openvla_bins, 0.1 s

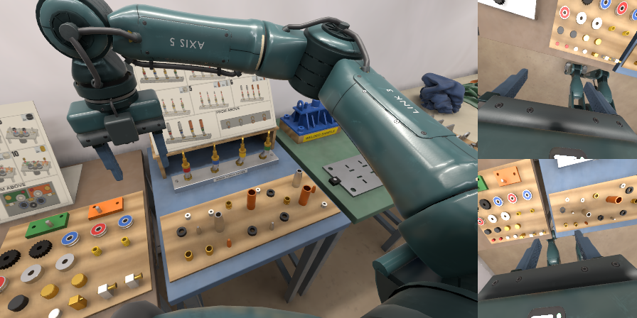R -169 11 366, 0 75 66, 91 -28 32, 66. L -448 169 183, 0 76 65, 91 -27 31, 110. Base. Head -24 41. Camera 1314, 0 -76 -65

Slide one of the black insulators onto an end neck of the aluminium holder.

130 140 141 128 126 126 96 128 128 128 128 128 128 255 128 128 128 128 128
